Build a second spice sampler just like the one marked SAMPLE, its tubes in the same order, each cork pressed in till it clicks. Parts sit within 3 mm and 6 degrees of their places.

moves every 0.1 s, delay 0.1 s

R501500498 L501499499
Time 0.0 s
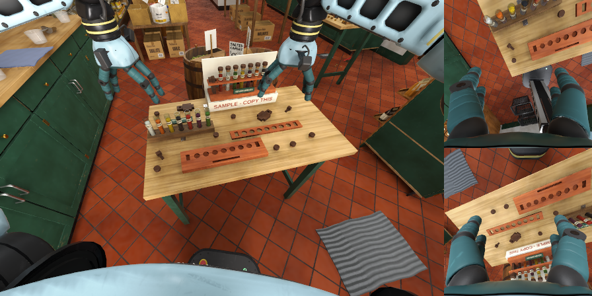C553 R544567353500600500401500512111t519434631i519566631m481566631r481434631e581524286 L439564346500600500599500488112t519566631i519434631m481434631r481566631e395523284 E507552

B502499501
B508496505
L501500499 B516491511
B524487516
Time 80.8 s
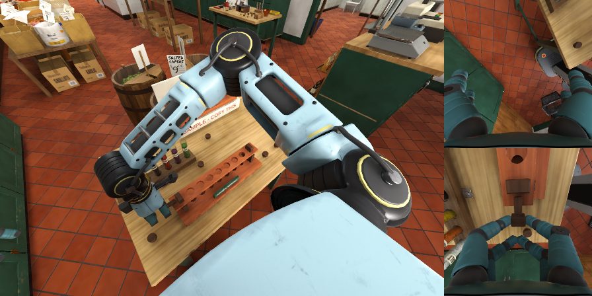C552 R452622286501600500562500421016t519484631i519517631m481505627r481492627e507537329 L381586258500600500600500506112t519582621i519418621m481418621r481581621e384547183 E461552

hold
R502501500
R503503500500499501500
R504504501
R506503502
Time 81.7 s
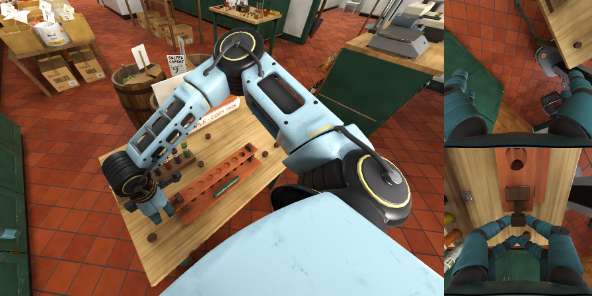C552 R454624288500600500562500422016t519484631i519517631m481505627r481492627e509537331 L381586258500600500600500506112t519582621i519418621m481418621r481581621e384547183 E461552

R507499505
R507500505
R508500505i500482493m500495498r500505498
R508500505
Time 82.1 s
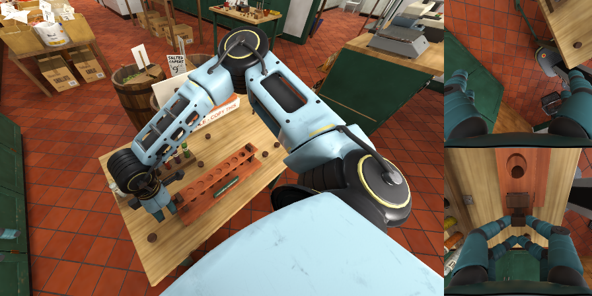C552 R456624289500600500562500422016t519484631i519517631m481505627r481492627e511537332 L381586258500600500600500506112t519582621i519418621m481418621r481581621e384547183 E461552

R508500505
R507500505
R507500504
hold
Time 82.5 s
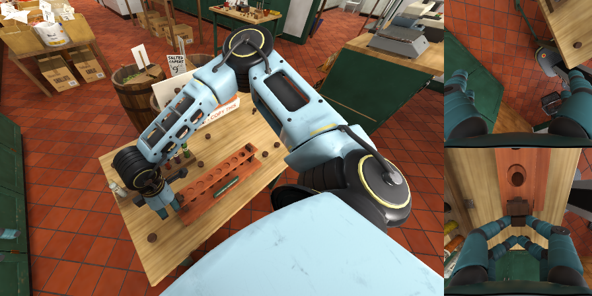C552 R458624291500600500562500422016t519484631i519517631m481505627r481492627e513537333 L381586258500600500600500506112t519582621i519418621m481418621r481581621e384547183 E461552

hold
hold
hold
Rt500506498i500489496m500498499r500503499
Rt500501500i500498500m500499500r500501500
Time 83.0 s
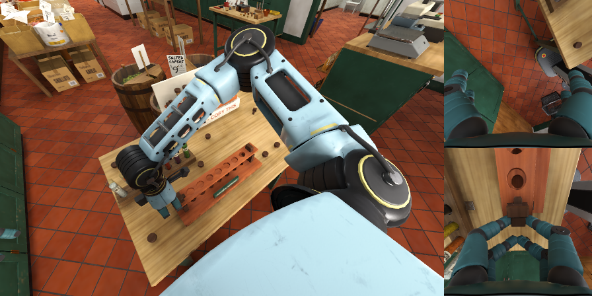C552 R458624291500600500562500422016t519484631i519517631m481505627r481492627e514537333 L381586258500600500600500506112t519582621i519418621m481418621r481581621e384547183 E461552

Rt500498500i500502500m500502500r500498500
Rt500496500i500504500m500504500r500496500
Rt500494500i500506500m500511501r500492501
Rt500494500i500506499m500513502r500490502
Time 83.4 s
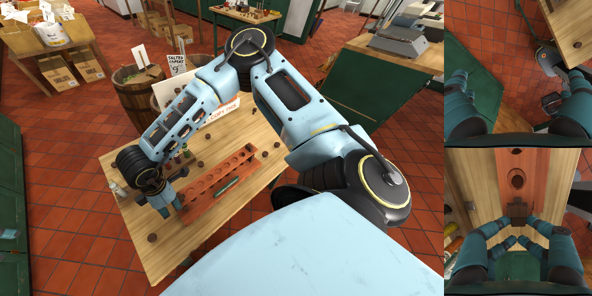C552 R458624291500600500562500422024t519480631i519521631m481509628r481489628e514537333 L381586258500600500600500506112t519582621i519418621m481418621r481581621e384547183 E461552

Rt500497500i500503500m500512503r500490503
R501499500m500509502r500492502
Ri500499500
Rr500497501
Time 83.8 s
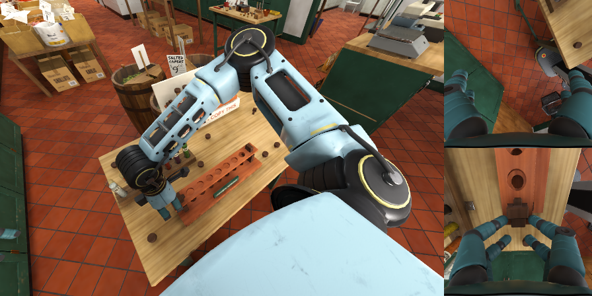C552 R458624291500600500562500422030t519477631i519524631m481521630r481479630e514537333 L381586258500600500600500506112t519582621i519418621m481418621r481581621e384547183 E461552

R501496500m500502501
R501489500
R502479500
R502468500
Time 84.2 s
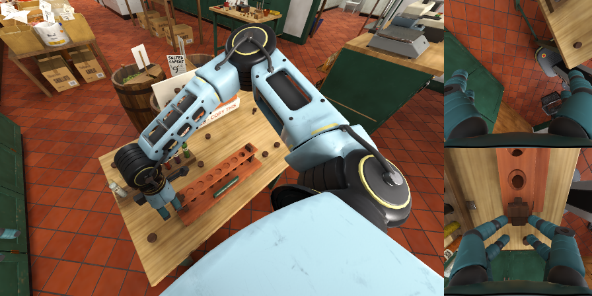C552 R458622291500600500562500422030t519477631i519523631m481523631r481477631e514536333 L381586258500600500600500506112t519582621i519418621m481418621r481581621e384547183 E461552

R502462500
R502463500
R501470500
R501481500
